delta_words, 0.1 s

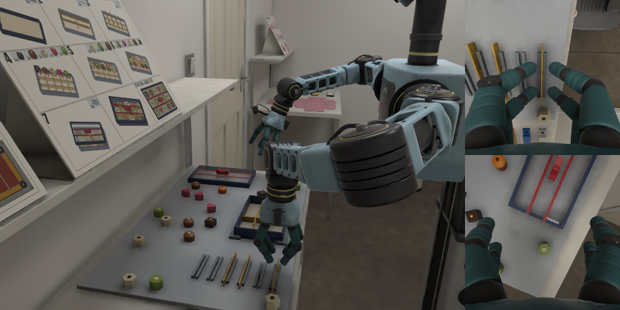R 100 419 1326, -41 91 -8, -20 0 98, 112, tips 19 -66 131, 19 66 131, -19 66 131, -19 -66 131. L 102 483 767, 0 100 0, 98 0 -22, 14, tips 19 15 131, 19 -15 131, -19 -15 131, -19 15 131. Base. Camera 1364, 0 32 95, 100 -1 0

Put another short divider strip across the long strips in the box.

R right 0t500500500i500500500m500500500r500500500 L down 3 near 1 cw 1t500500500i500500500m500500500r500501500 B500500500
